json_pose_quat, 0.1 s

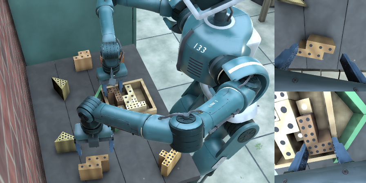R 381 -113 74, 1 1 -100, 100 0 1, 50. L 518 167 117, 0 0 -100, -98 20 0, 93. Base. Camera 613 875 1147, -22 -65 -73, -95 32 0
{"right": {"position": [0.381, -0.113, 0.074], "rotation": [0.000, 0.708, 0.706, 0.004], "gripper": 0.050}, "left": {"position": [0.518, 0.167, 0.117], "rotation": [0.001, 0.633, -0.774, 0.002], "gripper": 0.093}, "base": [0.000, 0.000, 0.000]}

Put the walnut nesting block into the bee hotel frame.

{"right": {"position": [0.380, -0.113, 0.071], "gripper": 0.065}, "left": {"position": [0.519, 0.167, 0.117]}}
